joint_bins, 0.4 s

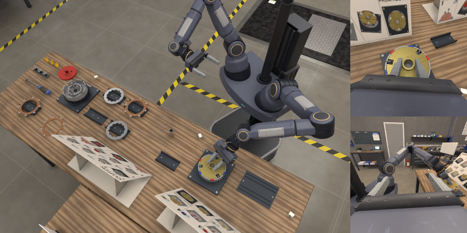R joints 25 19 25 109 53 88 53, 344 -58 283, -31 95 -7, 94 32 9, 110. L joints 61 47 71 108 73 -42 57, 586 302 86, 72 -1 -69, -1 -100 0, 35. Torso joints 525. Base. Camera 946 697 1329, -24 -49 -84, -84 53 -7

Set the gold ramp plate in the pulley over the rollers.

128 128 128 128 128 128 128 255 127 129 127 128 128 128 128 117 128 128 128 128
